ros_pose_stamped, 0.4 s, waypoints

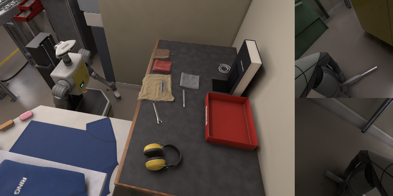R 180 -628 5, 3 -2 -100, -44 -90 0, 1, tips 18 38 122, 19 63 123, 7 47 71, -11 45 63. L 260 315 6, -2 -3 -100, -76 66 0, 0, tips 18 -38 123, 19 -62 124, 7 -47 71, -11 -45 63. Base. Camera 930 -988 1820, -12 61 -78, 98 18 -1
right_pose: {position: {x: 0.1799, y: -0.6279, z: 0.0054}, orientation: {x: 0.974, y: -0.227, z: 0.014, w: 0.004}}
right_gripper: {position: 0.0007}
right_thumb: {thumb_x: 0.0176, thumb_y: 0.0379, thumb_z: 0.1219}
right_index: {index_x: 0.0189, index_y: 0.0630, index_z: 0.1232}
right_middle: {middle_x: 0.0074, middle_y: 0.0467, middle_z: 0.0714}
right_ring: {ring_x: -0.0107, ring_y: 0.0447, ring_z: 0.0633}
left_pose: {position: {x: 0.2605, y: 0.3146, z: 0.0064}, orientation: {x: 0.415, y: -0.910, z: 0.007, w: 0.016}}
left_gripper: {position: 0.0004}
left_thumb: {thumb_x: 0.0176, thumb_y: -0.0383, thumb_z: 0.1230}
left_index: {index_x: 0.0191, index_y: -0.0625, index_z: 0.1242}
left_middle: {middle_x: 0.0069, middle_y: -0.0473, middle_z: 0.0712}
left_ring: {ring_x: -0.0110, ring_y: -0.0445, ring_z: 0.0632}
base: {forward: 0.0000, left: 0.0000, turn_left: 0.000}

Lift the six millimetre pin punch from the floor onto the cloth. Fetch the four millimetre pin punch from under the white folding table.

right_pose: {position: {x: 0.1799, y: -0.6277, z: 0.0051}, orientation: {x: 0.974, y: -0.227, z: 0.014, w: 0.004}}
right_gripper: {position: 0.0081}
right_thumb: {thumb_x: 0.0166, thumb_y: 0.0329, thumb_z: 0.1218}
right_index: {index_x: 0.0179, index_y: 0.0680, index_z: 0.1232}
right_middle: {middle_x: 0.0074, middle_y: 0.0467, middle_z: 0.0734}
right_ring: {ring_x: -0.0107, ring_y: 0.0437, ring_z: 0.0654}
left_pose: {position: {x: 0.2605, y: 0.3145, z: 0.0057}, orientation: {x: 0.415, y: -0.910, z: 0.007, w: 0.016}}
left_gripper: {position: 0.0111}
left_thumb: {thumb_x: 0.0165, thumb_y: -0.0308, thumb_z: 0.1220}
left_index: {index_x: 0.0181, index_y: -0.0700, index_z: 0.1233}
left_middle: {middle_x: 0.0069, middle_y: -0.0472, middle_z: 0.0777}
left_ring: {ring_x: -0.0110, ring_y: -0.0435, ring_z: 0.0692}
base: {forward: 0.0001, left: -0.0001, turn_left: 0.000}
